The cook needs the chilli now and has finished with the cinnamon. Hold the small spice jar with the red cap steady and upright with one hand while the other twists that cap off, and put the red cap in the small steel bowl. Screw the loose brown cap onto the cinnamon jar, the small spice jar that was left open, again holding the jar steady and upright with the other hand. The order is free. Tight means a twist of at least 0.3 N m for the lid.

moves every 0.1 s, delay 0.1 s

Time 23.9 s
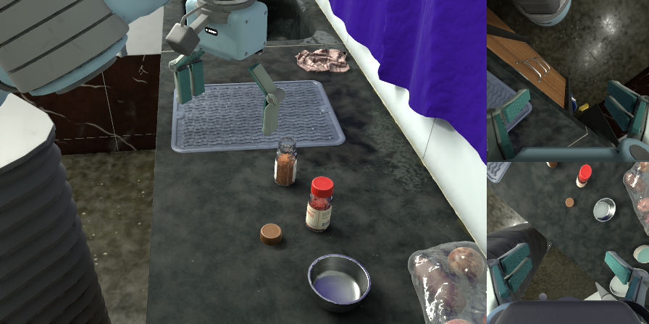C538 R495582380500600500578500438120e467530327 L411631533500600500421500562120e375588487

hold
R500497500 L500497500
R500490500e500491500 L500491500e500491500
R499483500e500483500 L500483500e500482500
R499476500e499476501 L500475500e500477500
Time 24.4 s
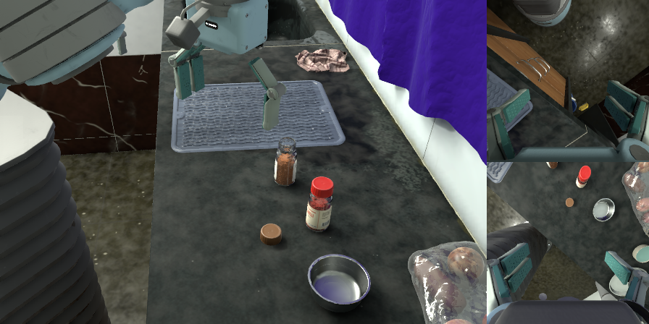C538 R495581380500600500579500438120e467528327 L411629533500600500421500562120e375586487

R499476500e499476501 L499476499e500479500
R500477500e499477500 L499477500e500479500
R500480500e500481500 L500480500e500480500
R500484500e502484499 L500484500e500482500
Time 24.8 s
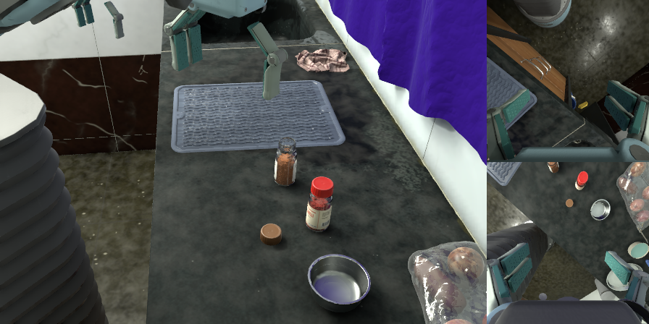C538 R495569380500600500578500438120e466518327 L411617533500600500421500562120e375577487

R500491500e504491498 L500491500e499486499
hold
R500500500
hold
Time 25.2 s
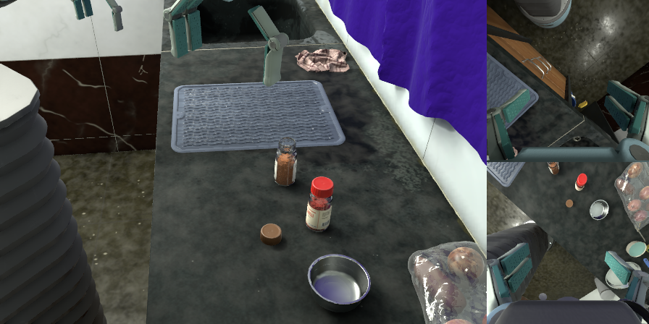C538 R495566380500600500578500438120e467513327 L411614533500600500421500562120e375570487

hold
hold
R501499500500501499500
R509499499502504498500
R521499498505510495500
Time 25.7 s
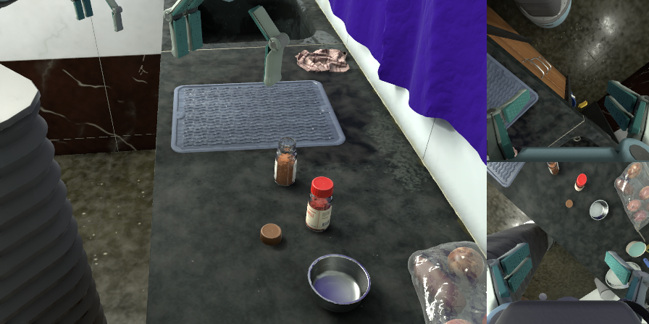C538 R495566380500600500578500438120e467513327 L411614533500600500421500562120e375571487

R534499496508518493500
R545501493511525491500
R555504490513532491500
R560510488515539492500
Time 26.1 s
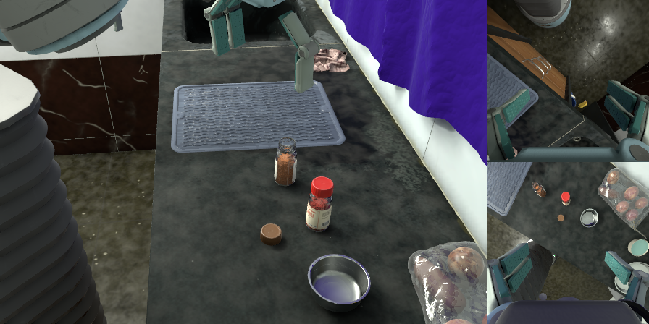C538 R506565378508599508565501424120e470524324 L411614533500600500421500562120e375571487

R560519488515545495500e518559510
R556530492515548500500e518556522
R548540499513550505500e518555534
R537548511511549510500
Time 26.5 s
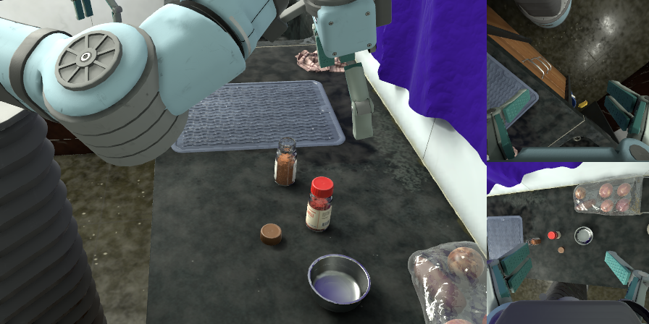C538 R534574373525594522501523403120e478548328 L411614533500600500421500562120e375571487

R525552524507546513500
R511553535503543515500
R499546545499538515500
R489537550495531514500
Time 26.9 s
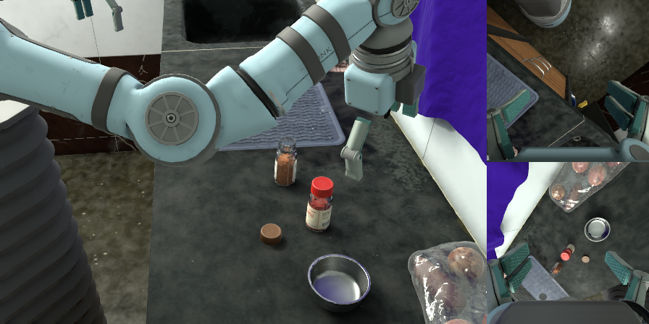C538 R546593379520596520441528424120e484566351 L412614533500600500421500562120e375571487

R482526549493524512500
R480516543492519509500
R482508535493514506500
R486504525495508504500
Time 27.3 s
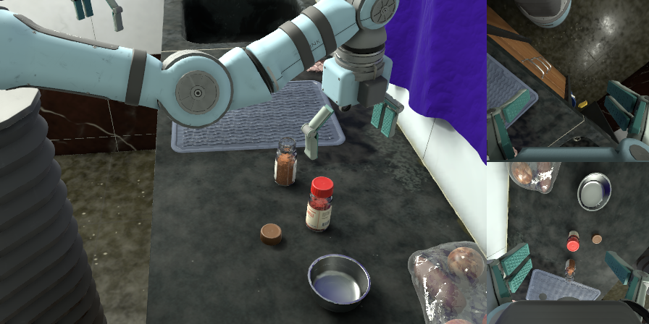C538 R539609402503600505409505459120e484570377 L411614533500600500421500562120e375571487

R492502515497504502500
R497500505
hold
hold
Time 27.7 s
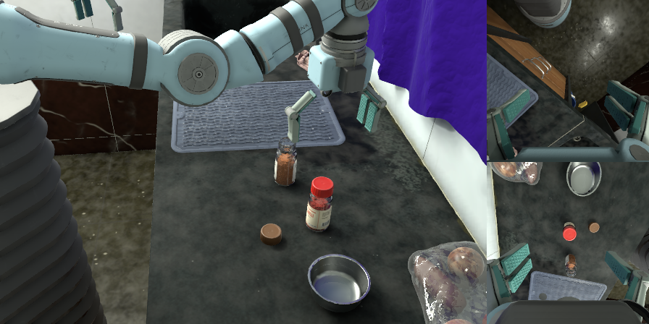C538 R535610409500600500406500467120e483569385 L411614533500600500421500562120e375571487

R500500499500500500500
hold
R500501500500500500493
R500503500
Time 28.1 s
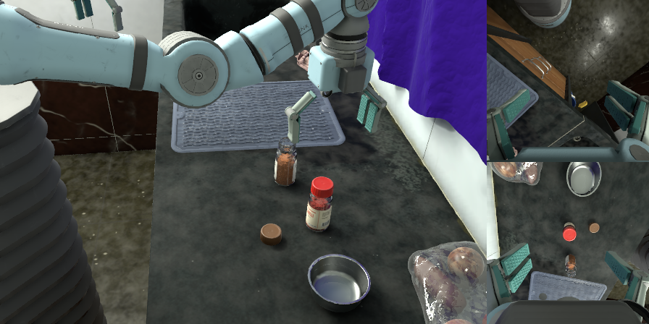C538 R535610409500600500406500467120e483569385 L411614533500600500421500562120e375571487

R500508500500500500474
R500514500
R500516500500500500471
R500515500
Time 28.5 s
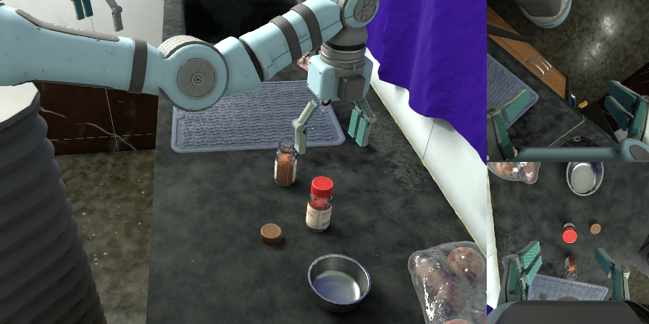C538 R536613409500600500406500467093e483570385 L411614533500600500421500562120e375571487

R499513500500500500484
R499509500
R500504500
R500501500
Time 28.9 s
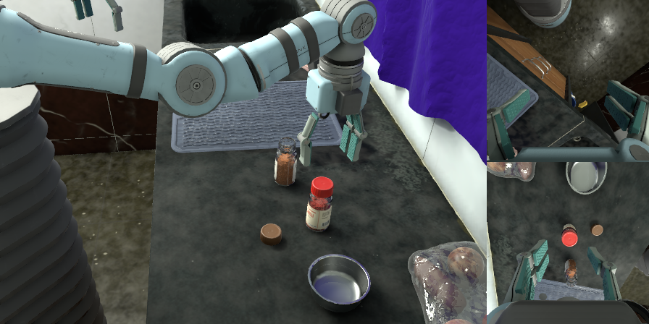C538 R535619409499600500406499467070e482572384 L411614533500600500421500562120e375571487

hold
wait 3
R499506499500500499496
R499513497500500499492
R498522496
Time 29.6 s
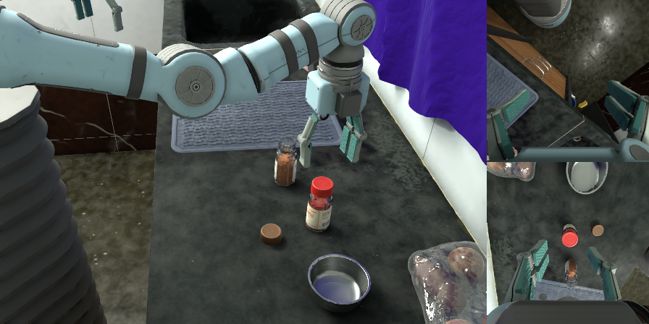C538 R535621409500600500406500467069e482574384 L411614533500600500421500562120e375571487

R498528496
R499525498
R500519500
R500511501
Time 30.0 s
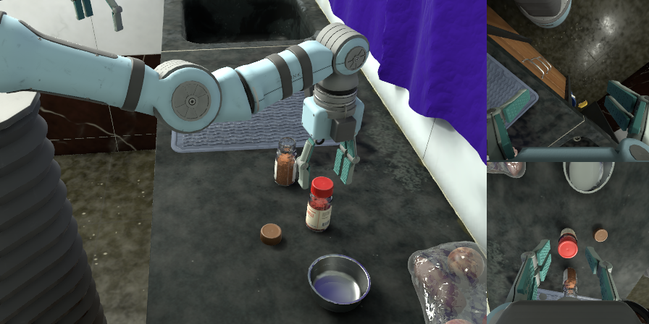C538 R535631407500600500406500467062e480578382 L411614533500600500421500562120e375571487

R500506500
R500502500
hold
R500499500500500500460
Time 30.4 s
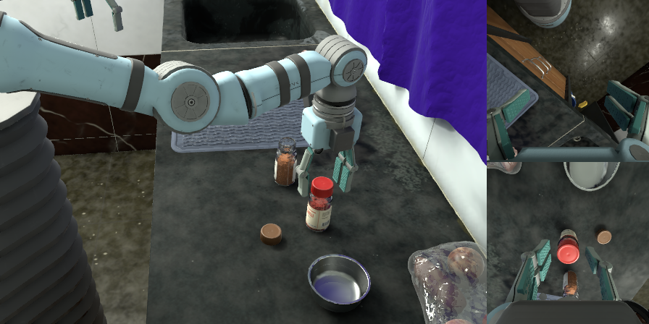C538 R535635407500600500406500467062e480578383 L411614533500600500421500562120e375571487

R500500500500500500460
R500500500500500500460
hold
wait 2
R500499500500500500460
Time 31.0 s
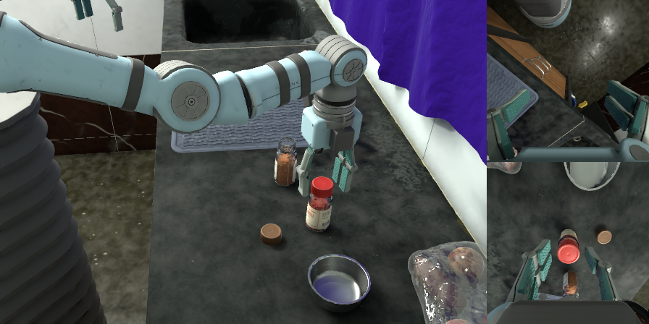C538 R535635407500600500406500467054e480578383 L411614533500600500421500562120e375571487

R500500500500500500460
R499500500500500500490
R499500500500500500490
R500500500500500500490
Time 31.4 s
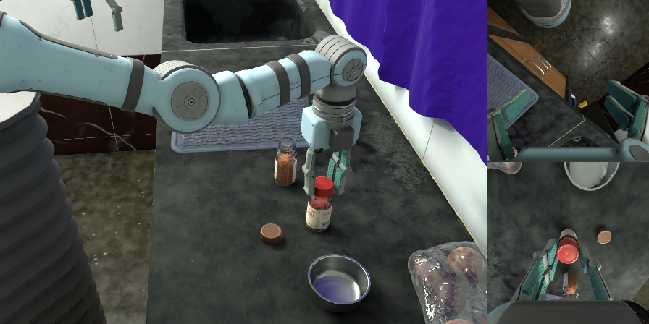C538 R535635407500600500406500467037e480578383 L411614533500600500421500562120e375571487

hold
hold
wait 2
R500495500 L505503497499497497500
R500489501 L511507493497493493497
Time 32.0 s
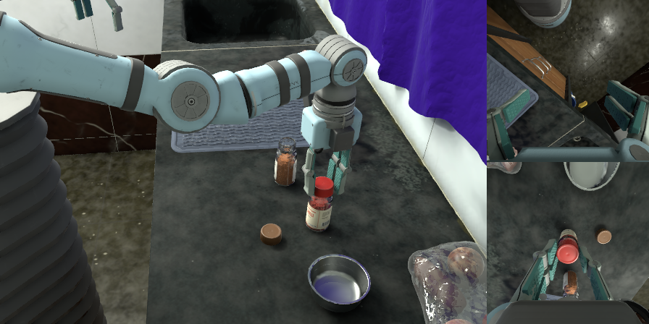C538 R535635407500600500406500467037e480578383 L411614533500600500421500562120e375571487

R500478506 L519512488494488488500
R500468513501499500500 L524516484491484484496
R500461524501498499500 L527519481489481481500
R500460532 L528519481488480481500
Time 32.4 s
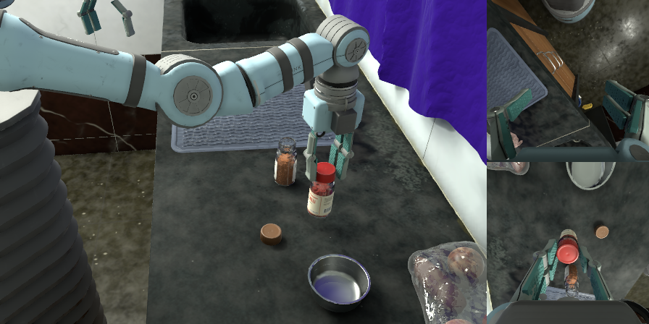C538 R535626410500600500406501466037e481575385 L419619528516598493414518547115e374576486

R497461538500498499500 L529519480485478481500
R493463541501498498500 L529519479483477481496
R486469543501498498500 L528518478481477482500
R479478542 L527516478480477483500
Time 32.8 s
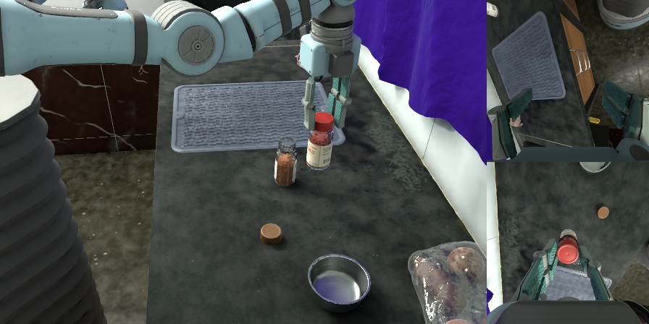C538 R534609426502600501407502464037e480562397 L432628519546587484413548511111e369587481

R473486543501499500500 L527517477477476484497
R468494542501499500500 L527517476474476485495
R464504539501499500500 L527516475471476485500
R462511536501499501500 L526515474470476486500
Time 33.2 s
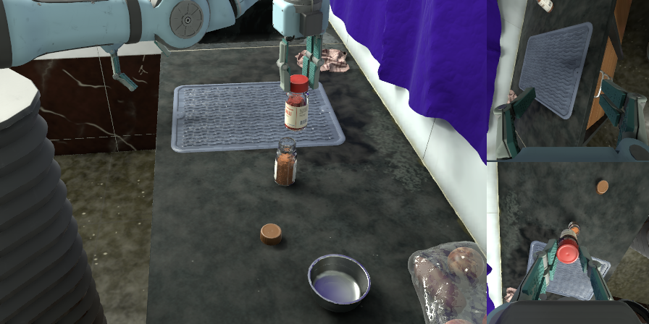C538 R523603445504600501407504462037e474560409 L445635509571567478430561463106e366596475

R461517533 L526515471466476487497
R460520530500499501500 L526514468462477487495
R460523528 L524513467462478489500
R460524526500500502500 L521511469464481491500
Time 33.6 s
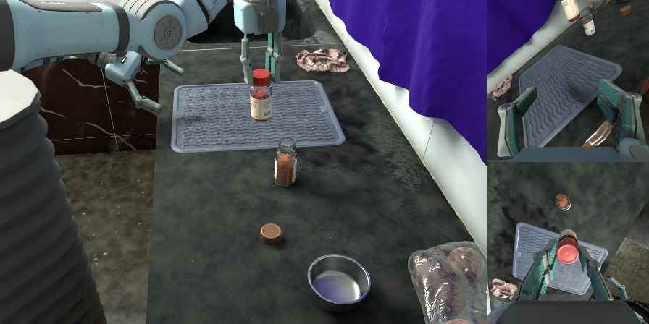C538 R506609460504600501408504461037e464569417 L456642496589540479462540416101e366603466

R459526525 L515508475471486493500
R460526524500501502500 L509505484482492495500
R458527523 L505503491491496497500
R458524523500500502500 L501501498
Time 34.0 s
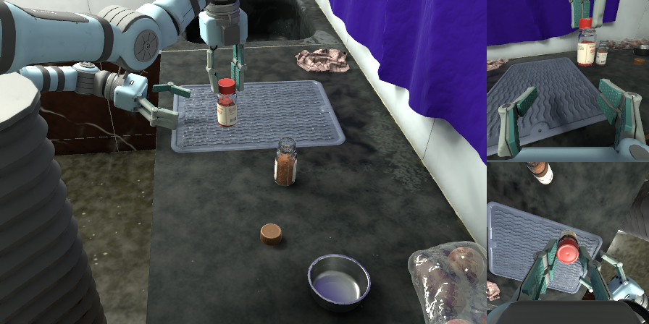C538 R488621471502600500408502462037e453576423 L464646486596522485484503401101e368605458

R457517524 L499500500499500500500
R459509523
R466504519
R475500514
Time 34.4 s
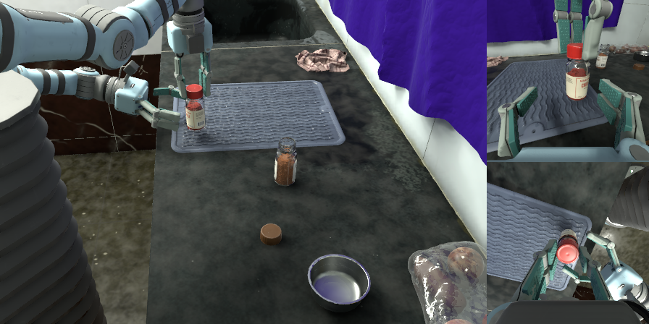C538 R470629481501600500408500462037e442577428 L464646485597521486486500401101e369605458

R486499508
R493499504 L500500500501500500460
R497499502500501500500 L500500500500500500460
L500500499500500500460
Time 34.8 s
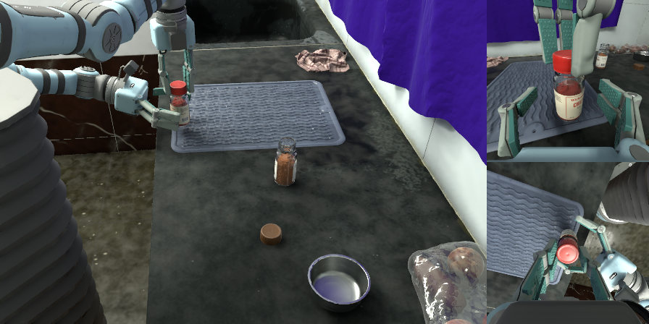C538 R463629485500600500408500462037e438575430 L464646485597521486486500401101e369605458

L500500499500500500460
L500500500500500500460
L500499500500500500460
L500499500500500500490
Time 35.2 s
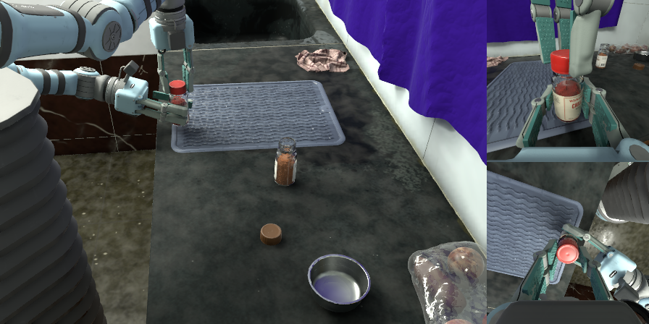C538 R462629486500600500407500463037e438575431 L464646485597521486486500401043e369605458

L500500500500500500490
L499500500500500500490
hold
hold
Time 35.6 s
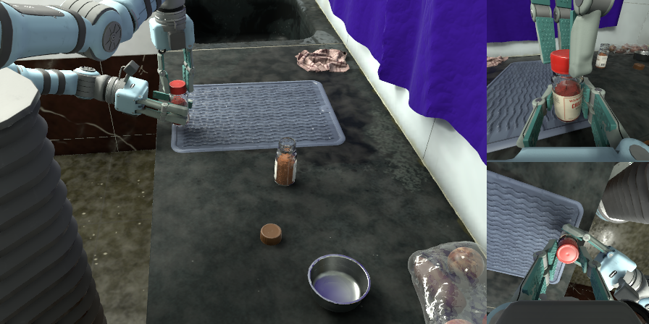C538 R462629486500600500407500463037e438575431 L464646485597521486486500401041e369605458

L500499500
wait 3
R500499499500492500500
R500499499500482500500
R500499499499469500500
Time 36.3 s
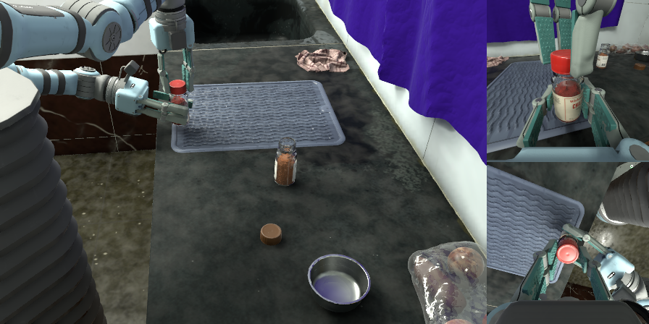C538 R462629486500600500409500459037e438575431 L464646485597521487486500401041e369605458

R500499499499457500500
R501498499500449500500
R501498499500447500500
R501498499499447499500
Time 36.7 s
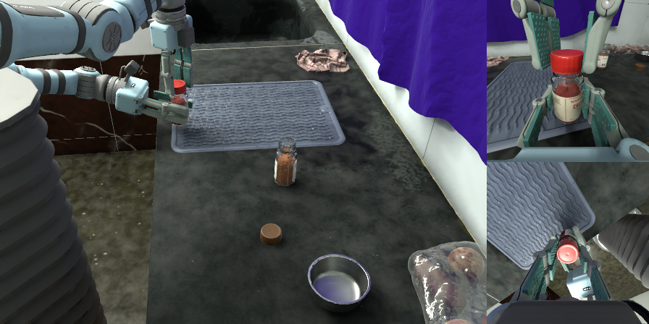C538 R462629486499600501456500410037e438575431 L464646486597521486486500401040e369605458

R501498499499447499500
R501499499500446500500
R501499499500447499500
R501499500500448499500
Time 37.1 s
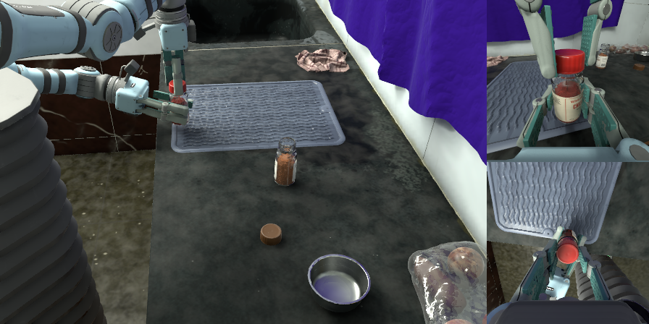C538 R462629486499600501533501406037e438575430 L464646486597521486486499401040e369605458

R500499500499447499500
R501499500500447499500
R501499500500446499500
R501499500500447499500
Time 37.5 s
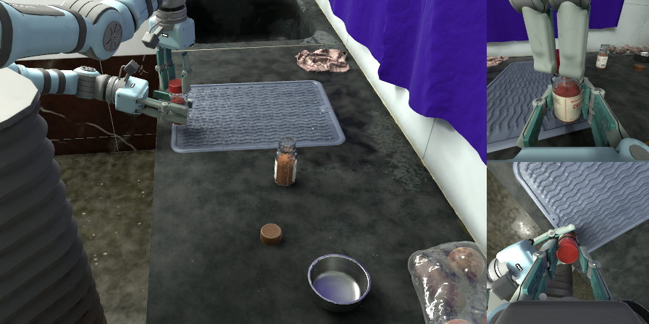C538 R462629486499600500591501459037e438575431 L464646486597521486486499401040e369605459

R500499500500447499500
R500499500500447499500
R500499500500447499500
R500499500500447499500
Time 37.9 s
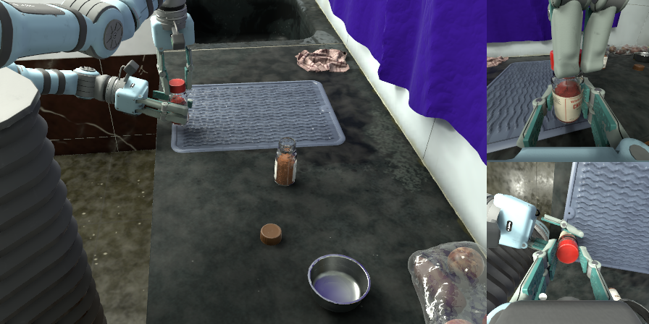C538 R462629486499600500593501537037e439574431 L464646486597520486486499401040e369605458

R500499500501447499500
R500499500501448499500
R500499500500448499500
R500498500500448499500
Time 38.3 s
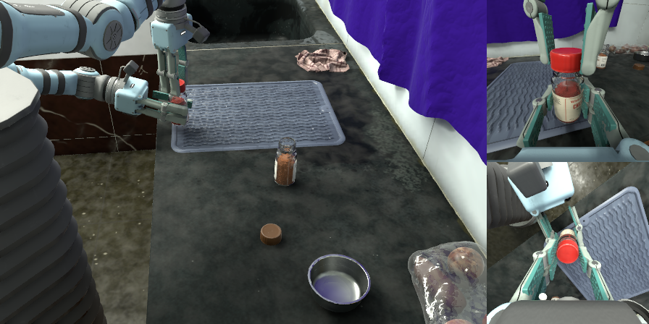C538 R462628486499600500547501588037e438575431 L464646485597520486486500401040e369605458

R500498500501447499500
R500497500501446499500
R500496500500448499500
R500496500500457499500
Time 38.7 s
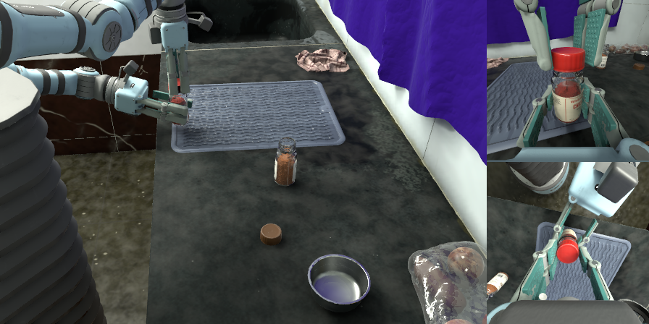C538 R462628486500600500460500592037e438575431 L464646485597520486486501401040e369605458

R500496500500467500500
R500498500500481500500
R500499500500494500500
hold
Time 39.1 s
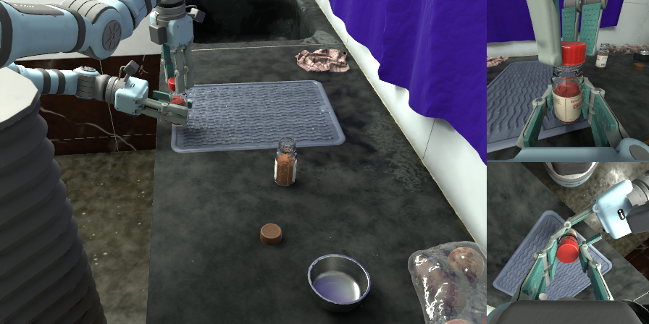C538 R462627486500600500427500568037e438575431 L464646485597521486486500401040e369605458

hold
R500496499
R501492498500501500500
R508489493501507501500
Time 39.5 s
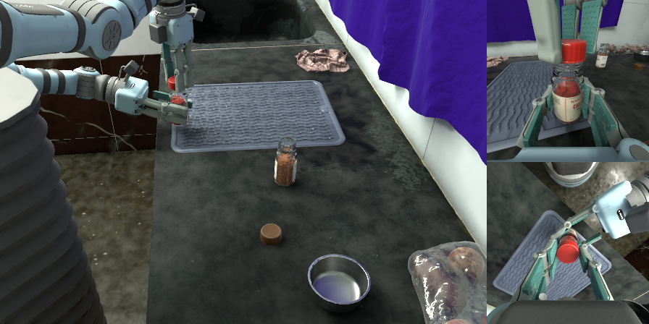C538 R463626486500600500427500569037e438575431 L464646485597521486486500401040e369605458

R518489487503515502500
R532497477505525504500
R544506467506534506500
R546511459505537507500
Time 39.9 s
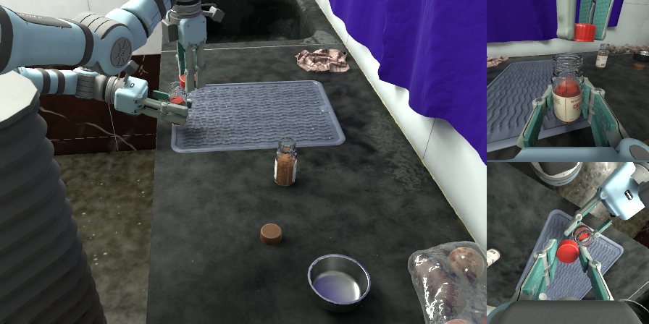C538 R473623479497600507450493586037e443580426 L464646486597521486486500401040e369605458

R543513455503537506500
R537514453501535505500
R533514450500534505500
R530514448499533505500
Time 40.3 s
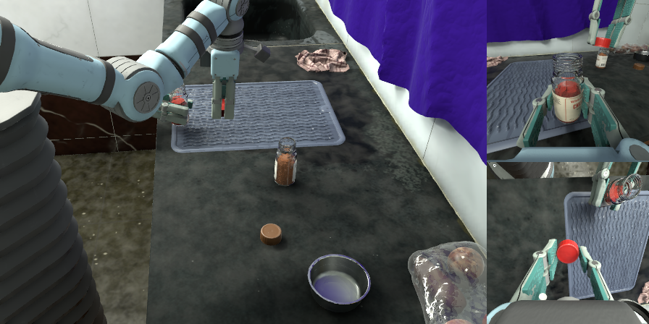C538 R489628462494599514496485599037e455591410 L464646485597521486486500401040e369605458

R529514447498532505500
R528513446498532505500
R528512446498532504500
R528510445498533504500
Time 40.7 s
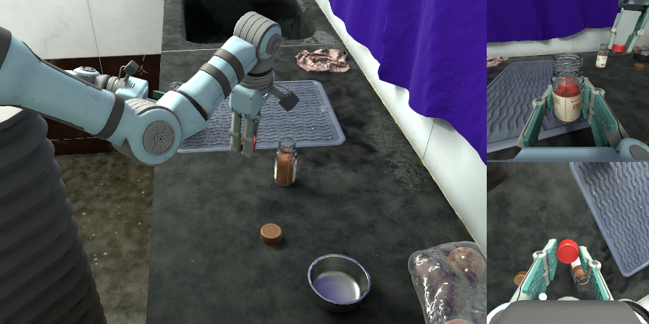C538 R504635436494598516551489585037e465596389 L464646485597521486486500401040e369605458

R526508446497533504500
R527506444497534503500
R527505444497535503500
R527503444497535503500
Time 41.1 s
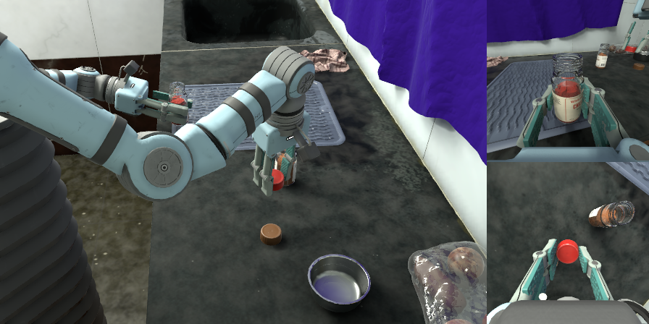C538 R516638412497599516587495550037e471595368 L464646485597521486486500401040e369605458

R527502444497535502500
R527501444498536501500
R526500445499536500500
R524499448499535500500
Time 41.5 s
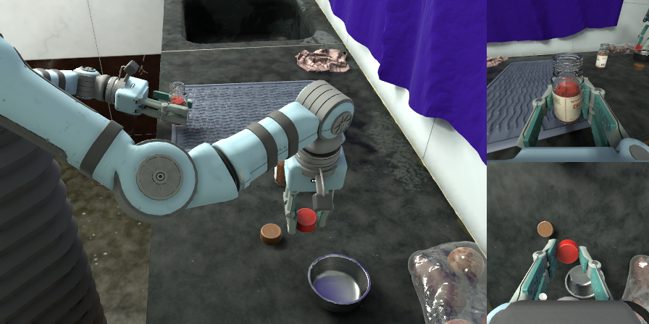C538 R528639387501599514600500498037e475587351 L464646485597521486486500401040e369605458

R523499452499533500500
R518499463500525500500
R512499476500516499500
R505500488499509499500
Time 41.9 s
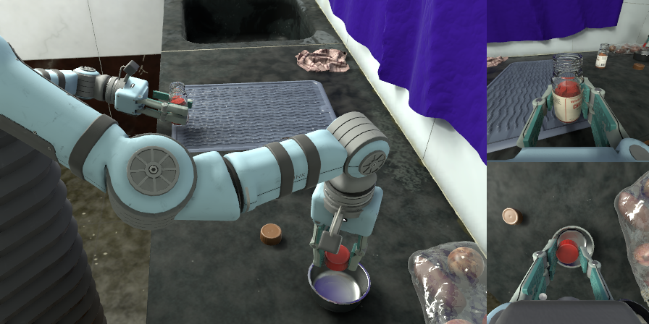C538 R536639370505599514591501458037e476579342 L464646485597521486486500401040e369605458

R501500497
hold
hold
hold
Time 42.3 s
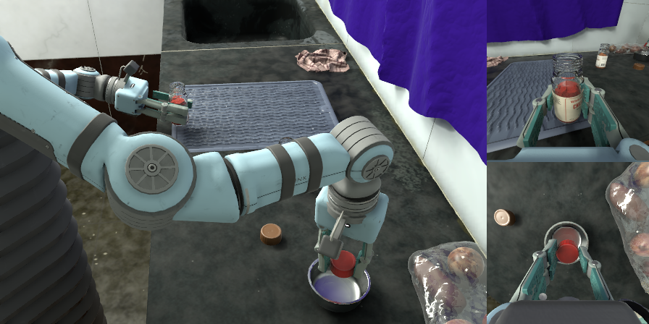C538 R538639367507599512587500451037e476578341 L464646485597521486486500401040e369605458

R499500500
hold
hold
R499505500
R499512500
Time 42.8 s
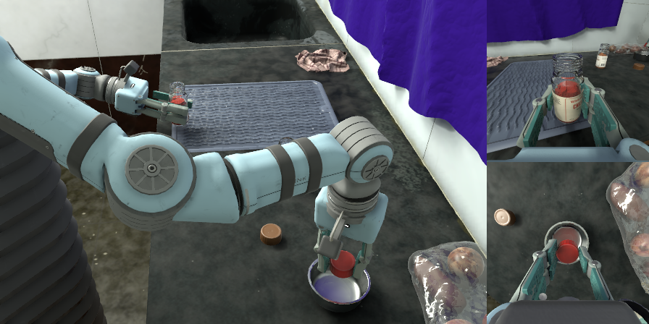C538 R538639367507599512587500451037e476578341 L464646485597521486486500401040e369605458

R500521501
R501528501
R501525502
R501520502
